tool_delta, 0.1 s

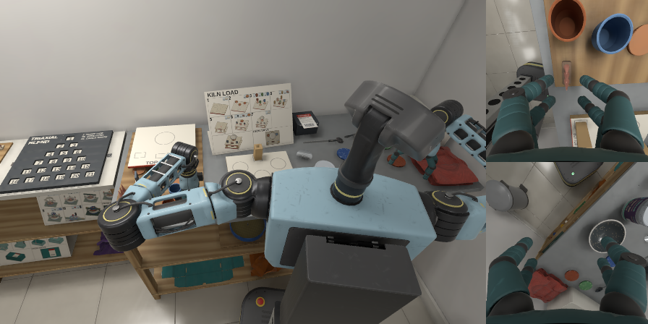R 598 667 645, 0 100 0, -80 0 60, 98, tips 19 -57 131, 19 57 131, -19 57 131, -19 -57 131. L -177 818 616, -1 100 0, -7 0 100, 36, tips 18 26 131, 19 -26 131, -19 -26 131, -19 25 131. Base. Camera 918, 1 72 70, 100 -2 0

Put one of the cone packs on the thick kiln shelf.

R500500500500500500501t500500500i500501500m500500500r500499500 L500499533500500499499t500500500i500500500m500500500r500501500 B500500500
